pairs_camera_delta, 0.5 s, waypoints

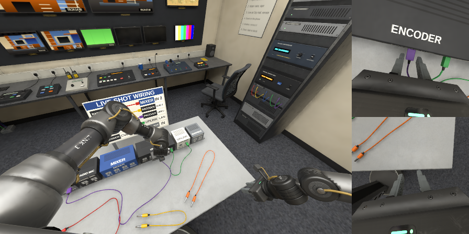R 361 361 599, -22 48 85, 82 -38 43, 35. L -110 270 801, -14 48 86, 91 -28 30, 32. Base. Camera 799, 0 -74 -67

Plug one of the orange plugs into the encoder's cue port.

R: position x=-35 y=+5 z=+2 rotation rx=+0.0 ry=-12.0 rz=-10.8 | L: position x=-5 y=-7 z=-52 rotation rx=-1.8 ry=-2.3 rz=-4.0 | base forward=+0 left=+0 turn_left=+0.0
